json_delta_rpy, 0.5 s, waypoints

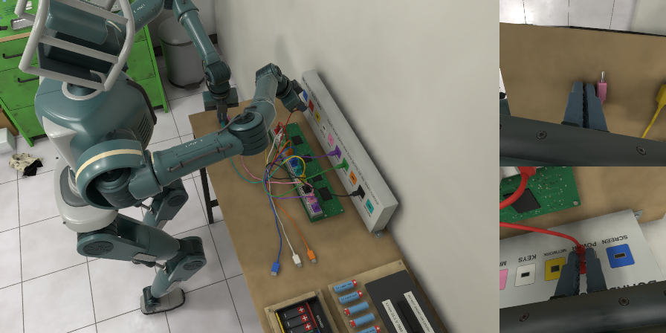R 627 28 97, 59 0 -81, 0 100 0, 10. L 383 130 17, 0 0 -100, 99 -15 0, 3. Base. Camera 158 -799 1112, 19 53 -82, 94 -33 0

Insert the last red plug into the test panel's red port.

{"right": {"position": {"x": 19.5, "y": 0.4, "z": 0.1}, "rotation": {"roll": -0.2, "pitch": 0.6, "yaw": 0.0}, "grip": 0.00}, "left": {"position": {"x": -0.1, "y": 0.1, "z": 0.1}, "rotation": {"roll": 0.2, "pitch": 0.4, "yaw": 0.5}, "grip": 0.00}, "base": {"forward": -0.1, "left": 0.3, "turn_left": 0.0}}
